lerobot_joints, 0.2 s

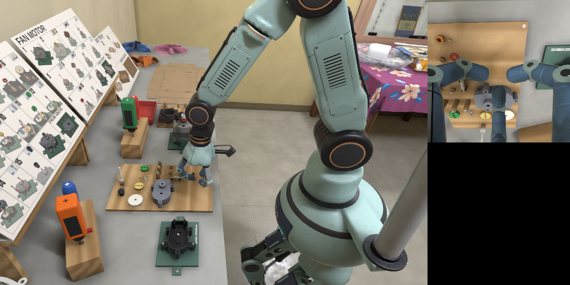R joints 10 14 131 4 27 -71, 332 -58 85, -1 1 -100, 52 85 0, 23, tips 0 -21 132, 16 9 132, -15 9 132. Torso joints 276. Base. Camera 357 527 671, -9 -80 -60, -100 5 8
{"j1.pos": 9.7, "j2.pos": 13.8, "j3.pos": 131.5, "j4.pos": 3.6, "j5.pos": 27.4, "j6.pos": -71.1, "grip.pos": 16, "thumb_x.pos": 0.0, "thumb_y.pos": -21.4, "thumb_z.pos": 132.1, "index_x.pos": 16.2, "index_y.pos": 9.3, "index_z.pos": 131.6, "middle_x.pos": -15.4, "middle_y.pos": 9.1, "middle_z.pos": 131.9, "t1.pos": 276.3, "forward.pos": 0.0, "left.pos": 0.0, "turn_left.pos": 0.0}

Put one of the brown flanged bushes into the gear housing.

{"j1.pos": 12.2, "j2.pos": 13.7, "j3.pos": 131.8, "j4.pos": 4.1, "j5.pos": 27.3, "j6.pos": -74.2, "grip.pos": 16, "thumb_x.pos": 0.0, "thumb_y.pos": -20.4, "thumb_z.pos": 133.1, "index_x.pos": 17.2, "index_y.pos": 10.3, "index_z.pos": 132.6, "middle_x.pos": -17.4, "middle_y.pos": 10.1, "middle_z.pos": 132.9, "t1.pos": 276.3, "forward.pos": -0.1, "left.pos": 0.0, "turn_left.pos": 0.0}
